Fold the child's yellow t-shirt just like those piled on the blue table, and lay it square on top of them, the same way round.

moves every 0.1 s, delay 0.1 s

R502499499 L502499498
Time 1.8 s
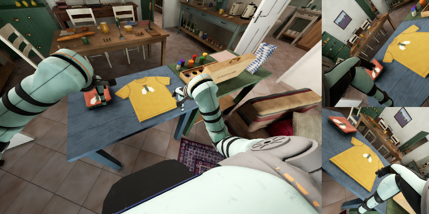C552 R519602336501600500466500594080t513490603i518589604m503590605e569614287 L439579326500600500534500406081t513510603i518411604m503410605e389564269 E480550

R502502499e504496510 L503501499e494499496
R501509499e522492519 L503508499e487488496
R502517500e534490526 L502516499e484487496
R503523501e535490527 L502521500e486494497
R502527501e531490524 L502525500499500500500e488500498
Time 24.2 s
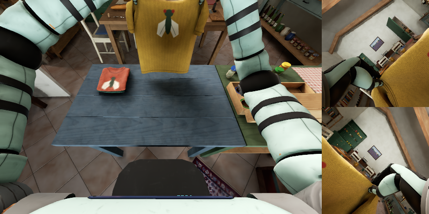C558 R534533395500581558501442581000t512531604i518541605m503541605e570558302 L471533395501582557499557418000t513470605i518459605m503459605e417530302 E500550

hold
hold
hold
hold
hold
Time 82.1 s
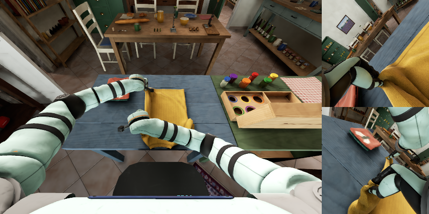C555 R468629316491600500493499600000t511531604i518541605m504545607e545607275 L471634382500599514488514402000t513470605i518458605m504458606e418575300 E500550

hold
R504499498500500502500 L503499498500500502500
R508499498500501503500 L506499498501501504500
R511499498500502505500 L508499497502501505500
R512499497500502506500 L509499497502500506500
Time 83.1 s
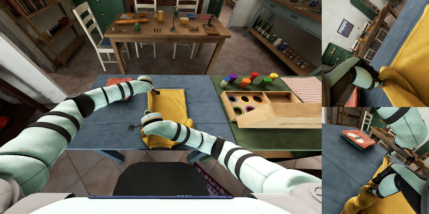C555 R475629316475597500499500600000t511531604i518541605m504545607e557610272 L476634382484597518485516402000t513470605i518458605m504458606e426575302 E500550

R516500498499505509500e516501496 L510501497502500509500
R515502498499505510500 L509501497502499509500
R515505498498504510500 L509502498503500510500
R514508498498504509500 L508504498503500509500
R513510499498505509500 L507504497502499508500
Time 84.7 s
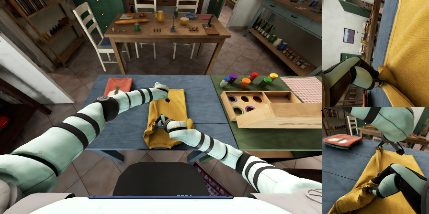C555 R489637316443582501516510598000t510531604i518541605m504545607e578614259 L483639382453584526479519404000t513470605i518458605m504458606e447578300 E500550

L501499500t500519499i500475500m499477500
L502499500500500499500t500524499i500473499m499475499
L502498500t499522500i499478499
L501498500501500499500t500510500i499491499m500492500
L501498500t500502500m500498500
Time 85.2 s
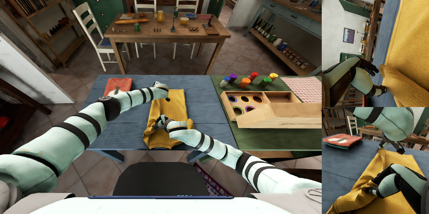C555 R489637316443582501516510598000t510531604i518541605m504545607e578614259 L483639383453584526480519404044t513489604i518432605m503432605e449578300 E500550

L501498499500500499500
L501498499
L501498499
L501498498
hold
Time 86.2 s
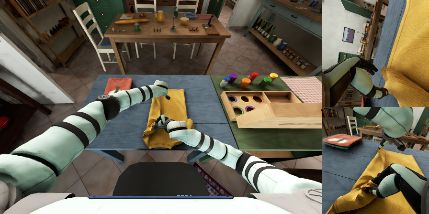C555 R489637316443582501516510598000t510531604i518541605m504545607e578614259 L484637384459587525480518404049t513491604i517430605m503430605e447577301 E500550

L497488496496502491500e480494504
L496490495496502490500
L493493495496503489500
L490495495496504489500
L486496494496504490500
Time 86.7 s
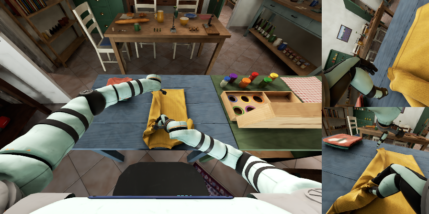C555 R489637316443582501516510598000t510531604i518541605m504545607e578614259 L482632383478596519479514403049t513491604i517430605m503430605e431573303 E500550

L484496494497503490500
L483497494497503491500
L484498494497504492500
L486499494498503493500
L488499495499502494500
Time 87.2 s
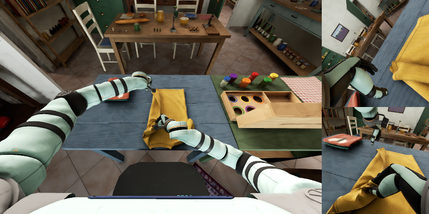C555 R489637316443582501516510598000t510531604i518541605m504545607e579614259 L473631381496599515474513404049t513491604i517430605m503430605e416572300 E500550

L493499496
hold
hold
hold
R502500499t507533482i497479488m500487492 L501499498
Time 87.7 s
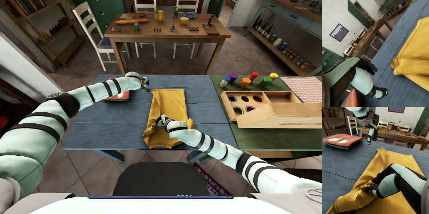C555 R489637316443582501516510598000t510531604i518541605m504545607e579614259 L471631380500599514474514405049t513491604i517430605m503430605e414572299 E500550

R502500499t504513494i499498498m500502497
R503500499t503488500i500522502m499517499
R503501499500500499500t502478500i500527500m498520499
R503501499t502473501i499524499m498518500e497497509
R503500499500500499500t500484500i500514498m499513499
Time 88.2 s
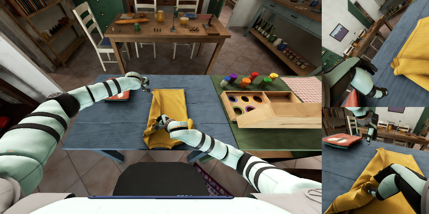C555 R490637316443582501516510598021t513523604i518557607m504558606e579614259 L471631380500599514474514405049t513491604i517430605m503430605e414572300 E500550

R504500499t500494500i500505499m499507499
R504500498500500499500t500500501m500503500
R503500498t500501500
R502501499t500501500
hold
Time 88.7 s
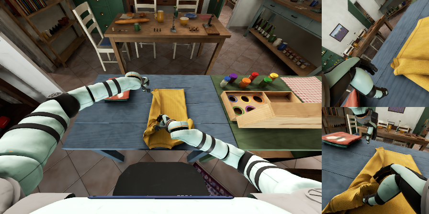C555 R491638316445583501516510598049t513508605i518570605m503570605e580613260 L471631380500599514474514405049t513491604i517430605m503430605e414572300 E500550

hold
hold
R502495498502498497500
R503490498503496494500
R504488498503495493500
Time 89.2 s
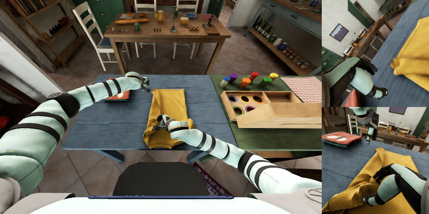C555 R492637315448585501514507599048t513509604i518570605m503570605e580613260 L471631380500599514474514405049t513491604i517430605m503430605e414572300 E500550

R505488498503494492500
R506488498503493491500
R506488497504492490500
R507489497504490490500
R509490497503489490500
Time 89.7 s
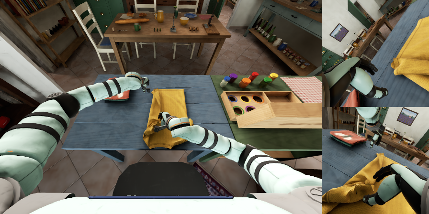C555 R495630315464593501499499600048t513509604i518570605m503570605e582609266 L471631380500599514474514405049t513491604i517430605m503430605e414572299 E500550

R510491496503489489500e503485519
R510492496503488489500e504484519
R511493496503487490500e505485517
R512494496502487491500
R512494496502487491500
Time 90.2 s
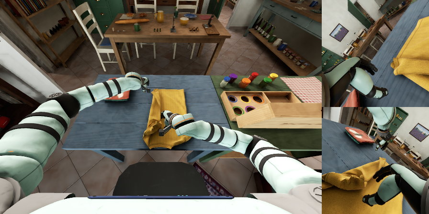C555 R501626313484599500475496597048t513509604i518570605m503570605e587602273 L471631380500599514474514405049t513491604i517430605m503430605e414573300 E500550

R511495496502488491500
R511497495501489492500
R511498495500489494500
R510498496500490495500
R508499497500492495500
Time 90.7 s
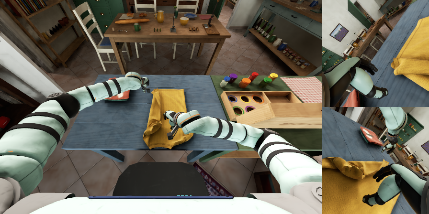C555 R506625311497600500456498590048t513509604i518570605m503570605e592596276 L471631380500599514474514405049t513491604i517430605m503430605e414572299 E500550

R505499498
R502499498500499499500
hold
R501500499
Rt500503500i500497500m500497500 L501499498500501500500t500496500i500503500m500503500
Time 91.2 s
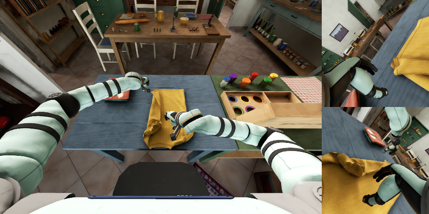C555 R508625311500600500451500587048t513509604i518570605m503570605e594594277 L471631380500599514474514405049t513491604i517430605m503430605e414572299 E500550

R498500499499497500500t500505500i500495500m500495500 L502499497500503499500t500494500i500509500m500508500
R494500499498495499500t500505500i500495500m500495500 L503499496501505499500i500511500m500511500
R491501499498493498500t500505500i500495501m500495500 L503500495502506499500t500496500i500505500m500505500
R489501498498492497500t500501500i500500501m500499500 L503501495502507498500t500496500i500504500m500504500
R488501498497491497500t500510498i500494499m500497499 L504501495502509498500
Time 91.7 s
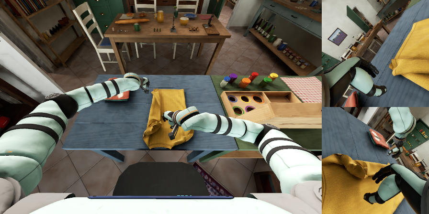C555 R505625311503600497444504583037t513514604i518564605m503564605e592593279 L471631379503599516466516407034t513485604i517439605m503439605e412573299 E500550

R487501498497490497500t500501500i500498500m500499500 L505501495502510498500t500496500
R487502499496490497500t500507499i500493499m500497499 L505501494503511498500i500502500
R486502499496489497500t500497501i500501501m500500501 L505501493503511498500t501486497i500509498m500505499
R485501498496489496500i500502500 L505501492502511497500t500498500i500501500m500501500
R485501498496489496500 L505501492502511497500i500498501e500489504
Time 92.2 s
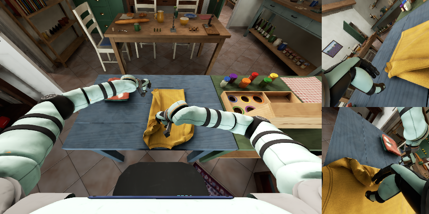C555 R497627310511599492429513569030t513519604i518560605m503562605e584590286 L474632378511598519449522417019t513476603i517446604m503443605e409572298 E500550

R486502498497489497500 L506501492502511498500t499505501m500498501e502487506
R487502498497490497500 L507500491502511498500
R488501498497491497500 L507500490501510497500e504488506
R489500499497492498500 L505499491501508497500
R491501498497493498500 L505498492502507498500
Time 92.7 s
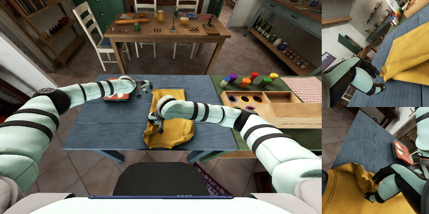C555 R489628310520597488418523553034t513516605i518562605m503563606e575587292 L476633376520596520435528429026t513480604i517442606m503442605e409567299 E500550

R493500498498494499500 L505497492502505499500e501507498
R496500499 L505497492502503500500e500510497
R500499498500499500500 Le500511497
R501499498
hold
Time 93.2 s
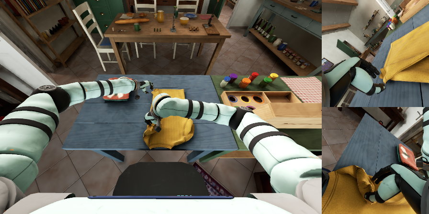C555 R486628310522597487415526546034t513516605i518562605m503563606e571586294 L477633376523595521431531435026t513480604i517442606m503442605e410565300 E500550

hold
R501499498 L503497492
R502499497 L504497491 B502500500
R502500495 L504496490500500500500 B503500500
R501500495 L504497489 B504500500
R501500494 L504497488 B505500500
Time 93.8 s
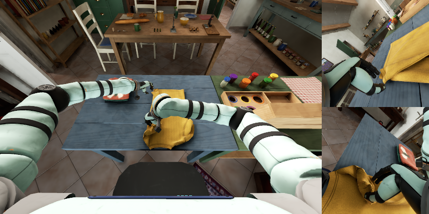C555 R486628309522597487415526547034t513516605i518562605m503563606e571587294 L476633375523595521431531435026t513480604i517442606m503442605e409564301 E500550

R501499493 L505497486 B506500500
R501499492 L505497484499500500500 B507500500
R501499491 L505498483 B508500500
R501500491 L505499483500499501500e492509494 B508500500
R501500491 L504498484e491513492 B508500500
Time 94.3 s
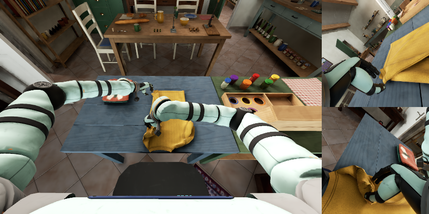C555 R486628305522597487415526547034t513516605i518562605m503563606e571587294 L477633372523595520431531435026t513480604i517442606m503441605e406564300 E500550

R501499491 L504498483 B508500500
R501499491 L504498485 B508500500
R502499491 L504499486 B507500500
R502499492 L504499488 B507500500
R501499493 L504499489 B506500500
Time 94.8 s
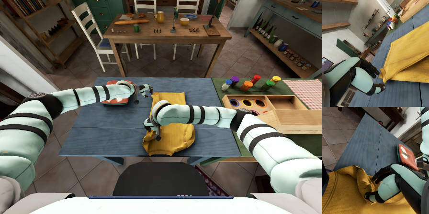C555 R486628301522597487415526547034t513516605i518562605m503563606e572588293 L476633367523595520431530434026t513480604i517442606m503441605e402570295 E500550

R501499494 L503500490 B505500500
R501499494 L503499490 B504500500
R501500495 L503499491 B503500500
B502500500
hold
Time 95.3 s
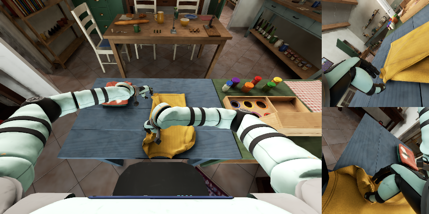C555 R486628299522597487415526547034t513516605i518562605m503563606e572588292 L476633365523595520431530434026t513480604i517442606m503441605e401571294 E500550

hold
hold
R501500500500501500500t500501500m500499499 L504502496
R501502502500503500500t501511498i500494499m500496499 L505505497
R501504504500504500500t500503500i500498500m500497500 L506506498501499501500
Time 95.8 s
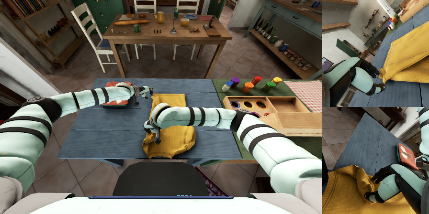C555 R486629299522597487416526548033t513517605i518562605m503562605e572588293 L477634365523595520431531434026t513480604i517442606m503441605e401571294 E500550

R500505504501504500500t500508498i500495499m500497499 L507507498
R500506503501504500500t501519494i500488497m500493498 L507508498
R501508503500504500500t500502500i500499500m500499500 L507508498
R501509502500503500500t499493502i500503501m500501501 L507507498
R501509501501503500500 L506506499
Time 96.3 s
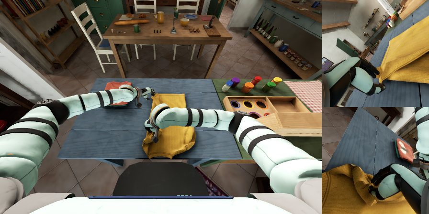C555 R486633302521597485420526554016t513527603i518556604m503557605e571590291 L479639367522595521432531434026t513480604i517442606m503441605e406576295 E500550

R501508501i500503501 L505504498
R501506500500501500500 L505503497
R500503499500501500500
hold
hold
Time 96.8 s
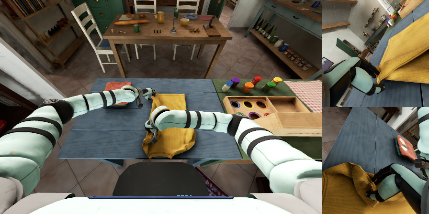C555 R485636303521597485422526557025t512521604i518559605m503559605e570592290 L480641368522595521432531434026t513480604i517442606m503441605e408576295 E500550

L503499494
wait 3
L504499495
hold
L503499494
hold
hold
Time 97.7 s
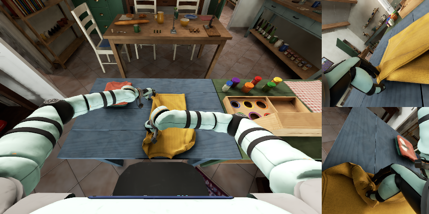C555 R485636303521597485422526557025t512521604i518559605m503559605e570592290 L480641368522595521432531434026t513480604i517442606m503441605e408576295 E500550

Rt501506500i500495500m500495500 Lt500495501i500507500m500506500
hold
Ri500495500m500495500 Lt500495500i500507500m500506500
Rt500504500i500495500m500495500 Lt500494500i500507500m500506500
Rt500504500i500495500m500495500 Lt500494500i500507500m500506500
Rt500504500i500494500m500495500 Lt500494500i500508500m500506500
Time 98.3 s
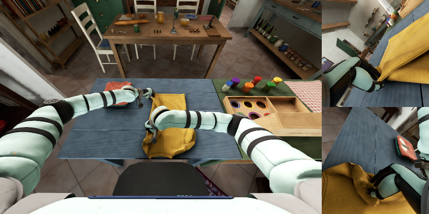C555 R485636303521597485422526557012t513527605i518552606m503552605e570592290 L480641368522595521432531434011t513473605i517451606m503450606e408576295 E500550

Rt500504500i500494500m500495500 Lt500494500i500508499m500506500
Rt500505500i500494500m500495500 Lt500494499i500507498m500506499
Rt500505500i500494500m500495500 Lt500493499i500506498m500506499
Rt500505500i500493499m500494500 Lt500493499i500503499m500506499
Rt500506500i500493498m500494500 Lt501490497i499506498m500502499
